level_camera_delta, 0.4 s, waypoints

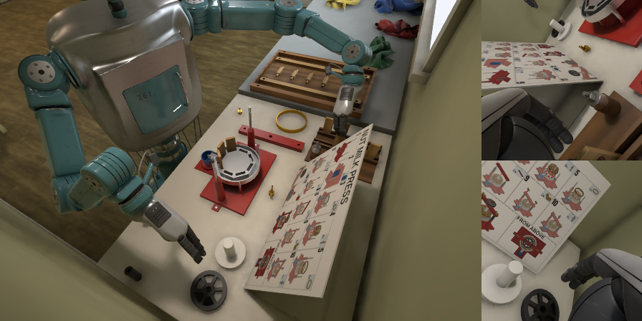R -168 548 220, 0 100 0, 79 0 -61, 96, tips 15 -12 123, 21 105 125, 4 106 125. L 292 591 593, 21 97 -12, 47 0 88, 19, tips 15 -30 124, 21 -64 126, 4 -64 125. Base. Camera 1482, -5 78 63, 100 6 0

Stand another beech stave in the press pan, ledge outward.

R500500500500500500499t500500500i500501499m500500500 L500531500500500500501t500500500i500499499m500500500 B500500500
